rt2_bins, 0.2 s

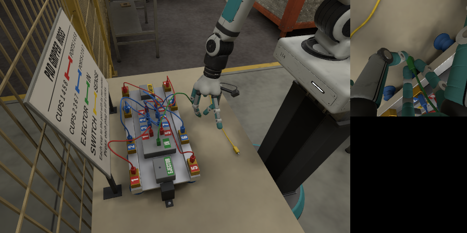R 460 -17 92, 19 18 -96, 97 -16 17, 18, tips 0 -15 147, 113 -37 129, 12 13 148, -12 13 148, -113 -37 129. Base. Camera 695 518 668, -16 -67 -73, -97 22 1

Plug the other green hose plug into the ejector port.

0 133 134 141 135 130 117 251 128 128 128 128 128 128 127 127 128 129 128 127 128 128 128 128 128 128
